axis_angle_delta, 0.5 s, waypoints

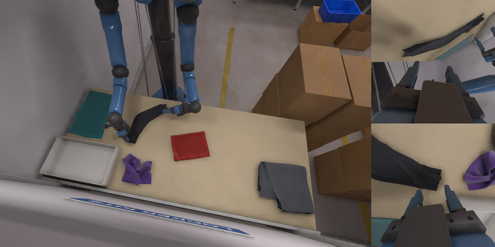R 617 -91 80, 6 3 -100, 93 35 7, 56. L 396 143 116, -6 -84 -55, 66 -44 60, 68. Base. Camera 955 367 1186, -41 -7 -91, -18 98 0

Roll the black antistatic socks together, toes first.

right position: 0.4 -1.2 -1.7; rotation: -0.01 0.01 1.00 34.7; gripper: 5.3
left position: 2.4 1.9 0.8; rotation: -0.32 0.57 0.76 34.9; gripper: 7.1
base: 0.0 0.0 0.0
